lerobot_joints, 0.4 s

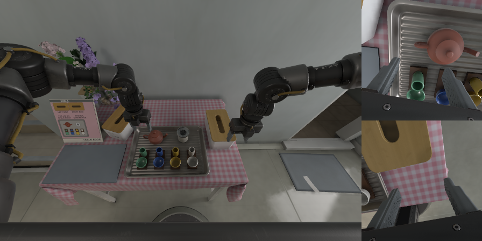R joints 107 35 -123 120 -64 2 -11, 451 -257 162, 0 0 -100, 4 -100 0, 68. L joints 98 24 -114 98 -68 4 -22, 529 195 135, 0 0 -100, -10 -99 0, 68. Torso joints 732. Base. Head 0 50. Camera 127 -1 674, 64 0 -77, 0 -100 0
{"right_j1.pos": 107.5, "right_j2.pos": 35.4, "right_j3.pos": -122.6, "right_j4.pos": 120.2, "right_j5.pos": -63.7, "right_j6.pos": 1.8, "right_j7.pos": -11.1, "right_grip.pos": 62, "left_j1.pos": 97.8, "left_j2.pos": 24.2, "left_j3.pos": -114.1, "left_j4.pos": 98.2, "left_j5.pos": -68.4, "left_j6.pos": 3.8, "left_j7.pos": -22.4, "left_grip.pos": 62, "t1.pos": 731.5, "forward.pos": 0.0, "left.pos": 0.0, "turn_left.pos": 0.0, "pan.pos": 0.0, "tilt.pos": 49.9}

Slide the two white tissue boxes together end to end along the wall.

{"right_j1.pos": 107.8, "right_j2.pos": 35.4, "right_j3.pos": -122.5, "right_j4.pos": 120.4, "right_j5.pos": -63.8, "right_j6.pos": 2.1, "right_j7.pos": -10.9, "right_grip.pos": 62, "left_j1.pos": 103.6, "left_j2.pos": 37.4, "left_j3.pos": -117.8, "left_j4.pos": 106.8, "left_j5.pos": -68.3, "left_j6.pos": 4.8, "left_j7.pos": -37.6, "left_grip.pos": 62, "t1.pos": 728.9, "forward.pos": 0.0, "left.pos": 0.0, "turn_left.pos": 0.0, "pan.pos": 0.1, "tilt.pos": 49.9}
